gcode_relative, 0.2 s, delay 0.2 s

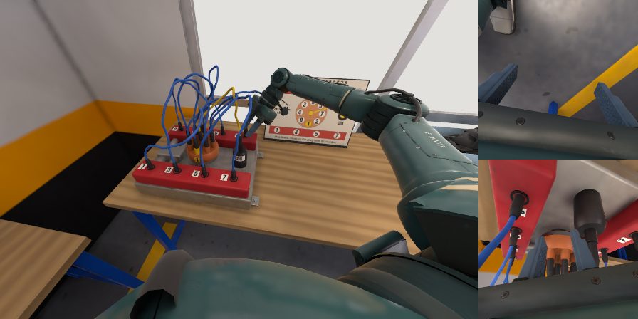R 595 -236 980, 11 54 -84, -99 -6 -16, 34. L 54 376 425, -1 -2 -100, 1 100 -2, 110. Base. Head -20 43. Camera 108 -28 1319, 69 -25 -68, -34 -94 0

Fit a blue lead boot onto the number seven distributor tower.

T1 G91 G1 X-3.6 Y-4.7 Z-1.0 A-3.7 B-0.8 C6.9 S34.3
